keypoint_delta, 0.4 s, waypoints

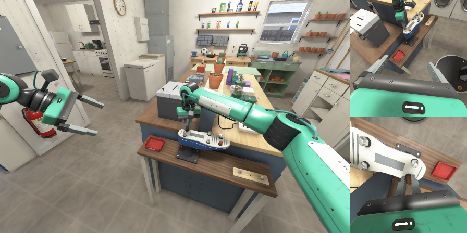R 66 427 533, 0 100 0, -98 0 -19, 15. L -274 246 358, 68 65 34, 16 32 -93, 110. Base. Camera 619, 0 56 83, 100 0 0

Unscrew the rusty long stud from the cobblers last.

R501499500482500506519500495 L501500500500500500500499500 B500501500
